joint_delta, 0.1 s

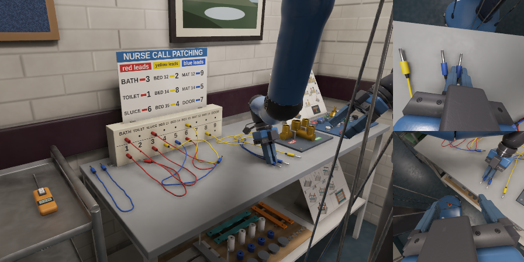R joints -24 -17 128 40 -94 -62, 285 34 992, -6 68 -73, 100 9 0, 94. L joints 7 12 70 13 -102 -146, 427 208 797, -31 -27 -91, -65 76 0, 12. Torso joints 767. Base. Camera -560 358 1269, 93 14 -35, 15 -99 0

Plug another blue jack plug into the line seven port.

L501499505500495500488 B500500500
